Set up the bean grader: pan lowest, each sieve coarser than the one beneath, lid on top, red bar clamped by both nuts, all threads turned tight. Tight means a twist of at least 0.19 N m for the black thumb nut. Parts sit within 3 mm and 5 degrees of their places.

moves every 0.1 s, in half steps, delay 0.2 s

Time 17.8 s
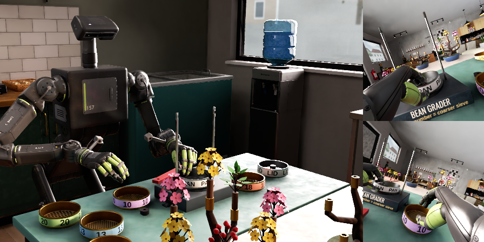C513 R451631599570568479544436437026t515526624i523567625m506567625r490540566l478539559e330615618 L501628613508570429444562555003t515464624i523444625m506447624r490457556l478458551e477641731

R500536503t500505500i500496500m500496500 L500496503t500505500i500495500m500495500
R499528501 Lt500510500i500489500m500486500r500502504l500502504
R500522503t500505500i500495500m500496500 L500496503t500507500i500491500m500489500r500501503l500501503
R500512503t500504500i500495500m500496500e500500500 L501482501t500507501i500495500m500492501r500502507l501502506
Rt500504500i500495500m500496500e499496496 L501464501t500501501r500501504l500500503
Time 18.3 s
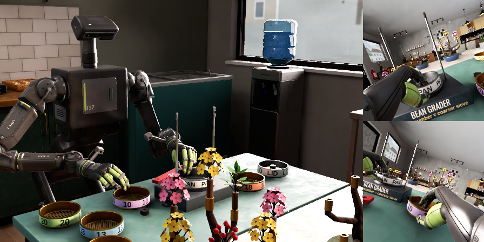C513 R451641600571568479543435437020t515530624i523565625m506564625r490540566l478539559e330621623 L501627613508570429444562555015t515469624i524438625m506440625r490457557l478459552e477640731

Rt500504500i500495500m500496500 L499450504r500500504l500500503
Rt499500500i500495500m500496500 L491446511r500500502l500500502
Ri500500499m500496501 L477454525r500500502
Ri500500499m500496500 L466470539r500500502
Rm500495500 L464484541r500500502l501500501
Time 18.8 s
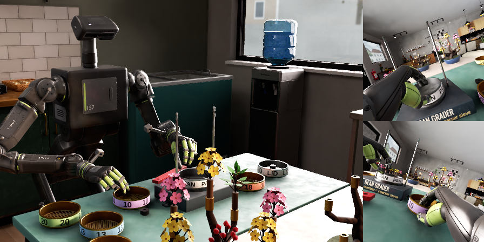C513 R451642600571568479543435437011t516533625i524560626m506559625r490540566l478539559e331621624 L501618614508570429444562555027t515474625i524433625m506432626r490459563l478460557e480639728

Rm500494500 L471490534r500501501
Rt500504499i500499500m500499499 L484496518r500501501
Rt501510497i499496499m500498498r500501498l501500499 L496498507l500501501
Rt501515496i499494498m500497497r500500497l501500497
Rt501513496i499493498m500495497
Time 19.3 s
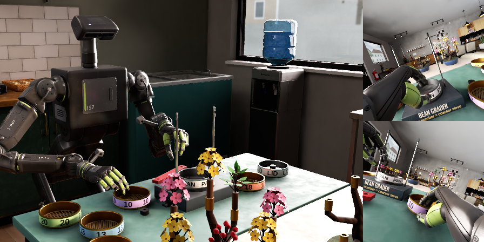C513 R451642600571568479543435437008t515533624i524560625m506552626r490540566l478539559e331621624 L493614623508570429444562555026t515474625i524433625m506432626r490460566l479460559e476641733

Rr500500497l501500497
Rt501512496i499492497m499494497r500500497l501500498
R501494501l500500498
Rr500500497l500500498
hold
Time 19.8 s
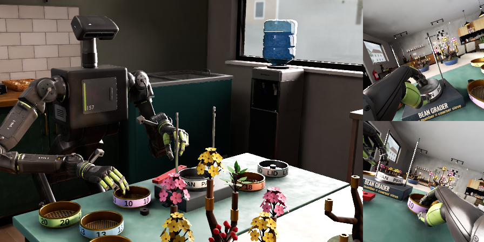C513 R451642600570568479543436437004t516536624i524559625m506553624r490540562l479539556e331621624 L493614623508570429444562555026t515474625i524433625m506432626r490460566l479461560e476641733

Ri499494499r500501497l500501498
hold
hold
R500474503i498493497m500495498r499501499l500501499 L517496514
R501450507 L537492529e535488533
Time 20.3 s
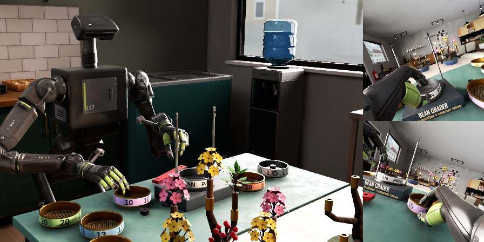C513 R452642600570568479544436437004t515536624i524558625m505552624r491541558l479540553e331621623 L493614623508570429444562555026t515474625i524433625m506432626r490460566l479461560e476641733

R510430521 L556486546499502499500
R522422537i499494498r500501499l500501499 L572482556499504499500
R542424548e555508476 L580482564499506499500
R559438557e581524482 L582480566497508497500
R572450559 L582482563499508496500
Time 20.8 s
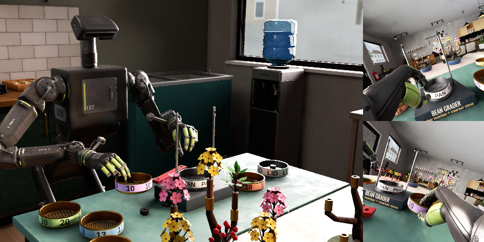C513 R453631603571568479543435437004t515536624i523558625m506552625r490541557l478541552e333618619 L502612629508570429445562555026t515474625i524433625m506432626r490460566l479461560e486637743

R579458557 L580482561500506497500
R583466553 L570482554499504499500
R586470550e616522515 L556482546
R590476540e613508515 L538488533
R592480525 L522492520
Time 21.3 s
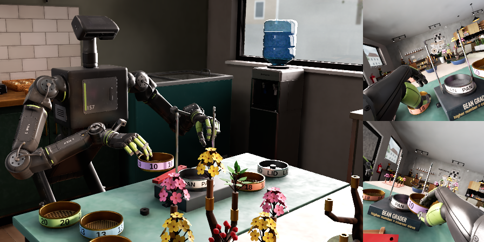C513 R473616619570568479544435437004t515536624i523558625m506552625r490542556l478542551e360627619 L525608647505569428451565558026t515474625i524433625m506432626r490460566l479461560e502620766

R583486502 L511496509
R569492482501498499500 L504496504
R551498469
R537502466e523484492 L497496500
R523504469e513488490 L497498500
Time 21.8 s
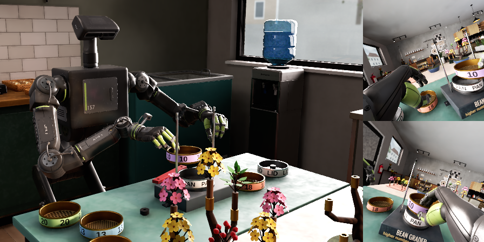C513 R495612624570568479544435438004t515536624i523558625m506552625r490542556l478542551e385626622 L532607652505569428451565558026t515474625i524433625m506432626r490460566l479461560e505614772

R514504477t500512496m500496498r500501500e509494494
R509504486e504496499
R506502492
R503500494
hold
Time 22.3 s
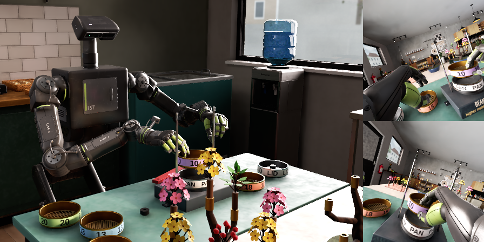C513 R504614616571568480544436437004t515536624i523558625m506552625r490543556l478542551e389624621 L532607652505569428451565558026t515474625i524433625m506432626r490460566l479461560e505614772

R497498497
hold
hold
hold
hold
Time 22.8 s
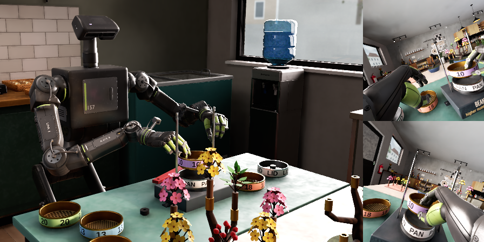C513 R505615615571568480544435438004t515536624i523558625m506552625r490543556l478542551e389624621 L532607652505569428451565558026t515474625i524433625m506432626r490460566l479461560e505614772

hold
R494498500 L496496499
hold
hold
hold
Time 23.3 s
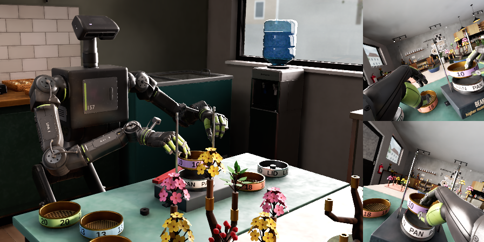C513 R505615615571568480544435437004t515536624i523558625m506552625r490543556l478542551e389624621 L532607652505569428451565558026t515474625i524433625m506432626r490460566l479461560e505614772

R497512500 L497498500
R496528499501500499500
R496532499503500500500
R496524499503500500500
R496514501503500500500
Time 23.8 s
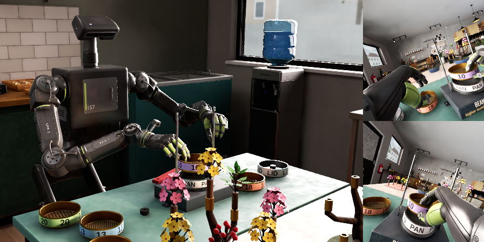C513 R504618615571568480544436437004t515536624i523558625m506552625r490543556l478542551e388625622 L532607652505569428451565558026t515474625i524433625m506432626r490460566l479461560e505614772

R496506501504500501500
R499504501507500504500
R500502500507500507500
hold
R497500500
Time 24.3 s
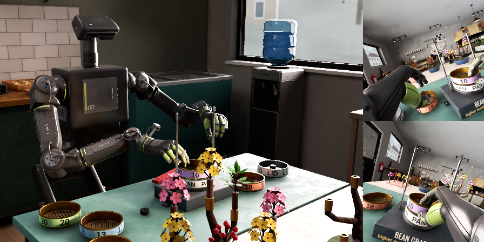C513 R504623615569570483545440434004t515536624i523558625m506552625r490543556l478542551e387626623 L532607652505569428451565558026t515474625i524433625m506432626r490460566l479461560e505614772

hold
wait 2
Rt500506498i500496499m500497499
R497498500t500499500i500499500m500499500
Rt500498500i500502500m500502500
Rt500496500i500504500m500504500
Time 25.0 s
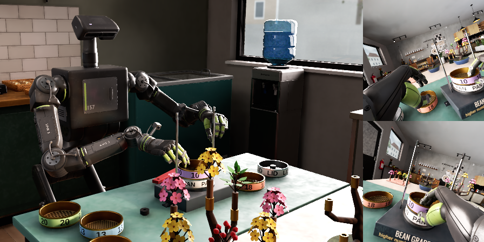C513 R504623615568572484546442433004t515537624i523558625m506553625r490543556l478542551e388626622 L532607652505569428451565558026t515474625i524433625m506432626r490460566l479461560e505614772

R499498499t500490500i500510500m500514500r500499502l500499501
R499494499t500489500i500510500m500514500r500498504l500500503
R497478500t500494500i500505500m500509500r500499503l500499503e507490490
R496462501r500499506l501498506e510484485
R490462496
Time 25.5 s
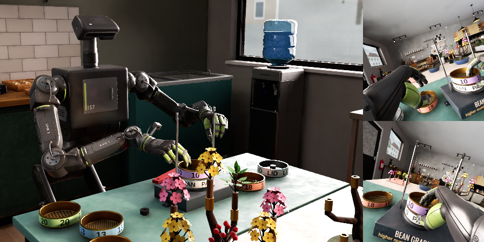C513 R504623615568572484547442433023t515528624i523567625m506565625r490542558l478541552e388625622 L532607652505569428451565558026t515474625i524433625m506432626r490460566l479461560e505614772

R480470486r500499505l500500503
R459482470r500500502l500500502
R440490456r500500502
R424498443e420488467
R420502436e411482467
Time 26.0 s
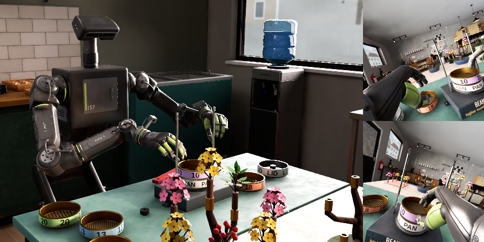C513 R498615611568572484546442433027t515526624i523567625m506567625r490540565l478540558e385622618 L532607652505569428451565558026t515474625i524433625m506432626r490460566l479461560e505614772

R421506432501504499500e413482474
R426510430500508500500
R437514433497518500500
R447518437494530497500
R448520439494536497500
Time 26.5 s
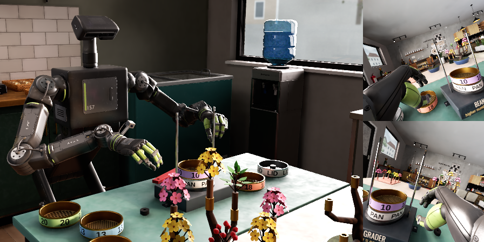C513 R478617593567572481543441432027t515526624i523567625m506567625r490540566l478539559e363619610 L531607652505569428451565558026t515474625i524433625m506432626r490460566l479461560e505614772

R448520442494536497500e483516517
R447518440493536499500e484514515
R445518442493536499500e490516518
R449518446494536500500
R457516450494536497500
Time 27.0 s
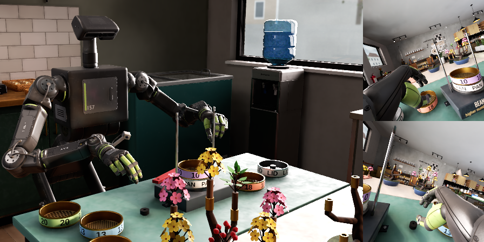C513 R465622577560569459521437425026t515526624i523567625m506567625r490540566l478539559e356623615 L532607652505569428451565558026t515474625i524433625m506432626r490460566l479461560e505614772

R461516452494534497500
R459516450494532500500 L497498500
R457516447496522499500e493498499
R454514447499510499500
R462510459500504500500
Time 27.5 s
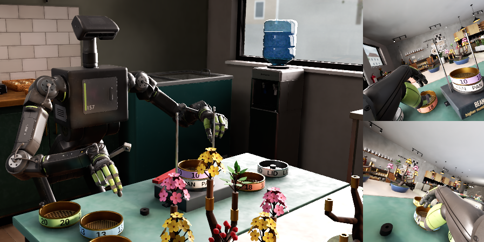C513 R452628560543565438495433426026t515526624i523567625m506567625r490540566l478539559e357627620 L531607652505569428451565558026t515474625i524433625m506432626r490460566l479461560e505614772

R475506474
R486502486
R493500493
R497500497
hold
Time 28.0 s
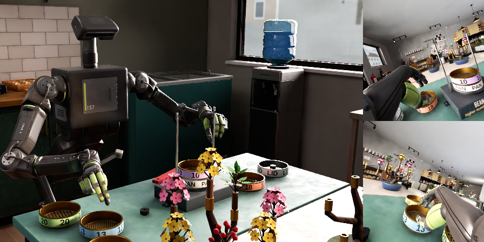C513 R445630552542565437492433426026t515526624i523567625m506567625r490540566l478539559e352625618 L531607652505569428451565558026t515474625i524433625m506432626r490460566l479461560e505614772

hold
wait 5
R506516500
R507532499499498501500
R506542500
R500540500t500503500i500496500m500495500
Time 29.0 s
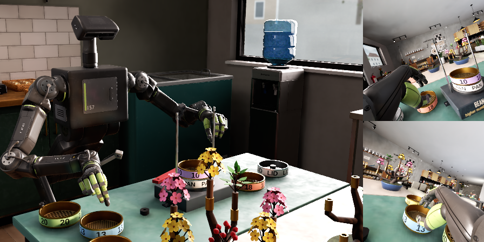C513 R445631551542565437492433426026t515526624i523567625m506567625r490540566l478539559e353626619 L531607652505569428451565558026t515474625i524433625m506432626r490460566l479461560e505614772

R499534501
R497526500t500503501i500496500m500495500e500502503
R500514500t500503501i500496500m500495500
Rt500503500i500496500m500495500
Rt500505500i500496500m500495500
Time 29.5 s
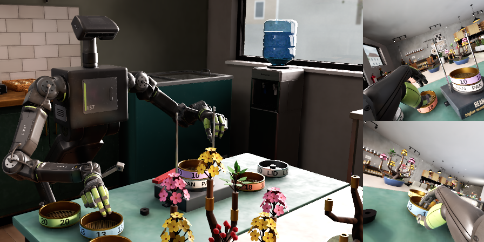C513 R446641551542565437493433426020t515528624i523564625m506563625r490540566l478539559e353628621 L531607652505569428451565558026t515474625i524433625m506432626r490460566l479461560e505614772

Rt500506500i500495500m500495500
Ri500495500m500495500
Rt500500499i500500499m500495500
Rt500505498i500497499m500499499
Rt500510497i499495498m500498498r500500498l501500499
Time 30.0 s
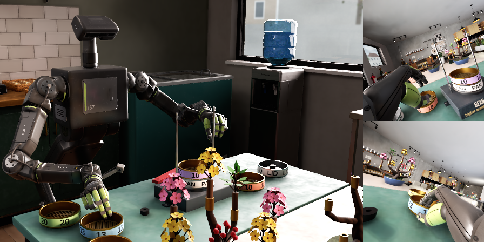C513 R446642551542565437493433426009t515533625i524559626m506555626r490540566l478539559e354628621 L531607652505569428451565558026t515474625i524433625m506432626r490460566l479461560e505614772

Rt501515496i499493498m500497497r500500497l501500497
Rt501514496i499492498m500496498
Rr500500497
Rm499495497r500500497l500500498
Rt501513496l500500498
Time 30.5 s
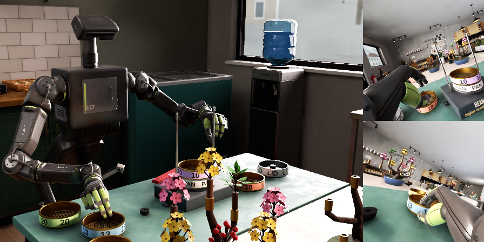C513 R446642551542565437494433426005t515536624i524558625m507553624r490540563l479540557e354628621 L531607652505569428451565558026t515474625i524433625m506432626r490460566l479461560e505614772

Rr500500497l500501498
R501490510
R505474525m500495498r500501497l500501498
R514460545
R522450568
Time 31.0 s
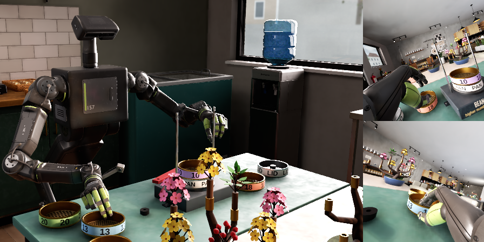C513 R446642551542565437494433426004t515536624i524557626m506552624r490540560l479540554e354628621 L531607652505569428451565558026t515474625i524433625m506432626r490460566l479461560e505614772

R530446585i498493497r499501498l500501498e524514513
R532448592500496500500e530514513
R532452592500492500500e528514514
R532456592500488500500e528512517
R535456592499482499500e524510513
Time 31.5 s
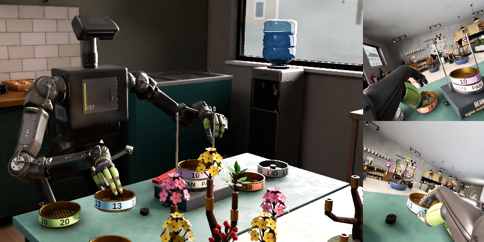C513 R453630570543565437494433426003t515536624i524556625m507552624r490542556l478542551e358631624 L531607652505569428451565558026t515474625i524433625m506432626r490460566l479461560e505614772

R533458594499476499500e517506509
R528460588500470500500e507502501
R525462579500466500500e499496493
R525464574500464500500
R531464574500462500500
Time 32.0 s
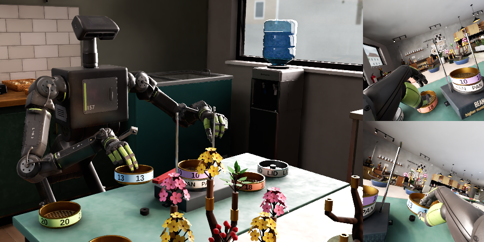C513 R462618596554565446508433426003t515536624i523556625m507552624r490542556l478542551e364633627 L531607652505569428451565558026t515474625i524433625m506432626r490460566l479461560e505614772

R542464574499464499500
R555466575499466499500e544492490
R569468567500470500500e562488489
R582470552500474500500e575484493
R590476529500480500500e576480498
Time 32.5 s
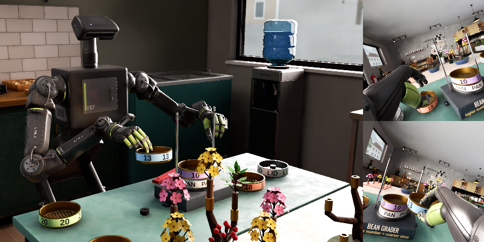C513 R471610615567565464529433432003t515536624i523556625m507552624r490542556l478542551e369632625 L531607652505569428451565558026t515474625i524433625m506432626r490460566l479461560e505614772

R589484502500488500500e571478498
R575490479t502513496i499495499m499494497r500501500e557478495 L497498500
R554498469e535482493
R536502468
R524504470
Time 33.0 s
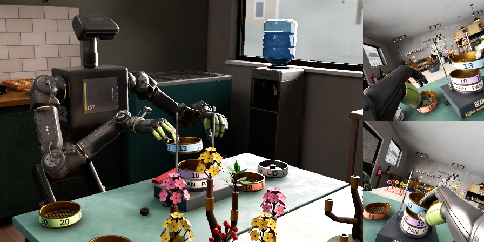C513 R496605623572566477542433439003t515536624i523556625m506552624r490542556l478542551e388627624 L532607652505569428451564558026t515474625i524433625m506432626r490460566l479461560e505614772

R516504479
R509502486
R504500490
R501500493
hold
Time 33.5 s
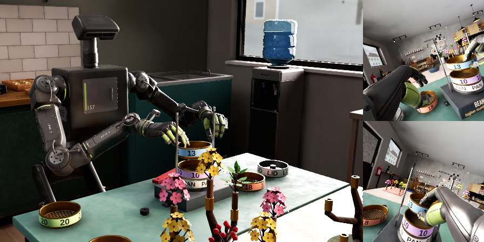C513 R504606617572566477542433439003t516536624i523557626m506552624r490543556l478542551e392624623 L531607652505569428451565558026t515474625i524433625m506432626r490460566l479461560e504614772

hold
hold
hold
hold
hold
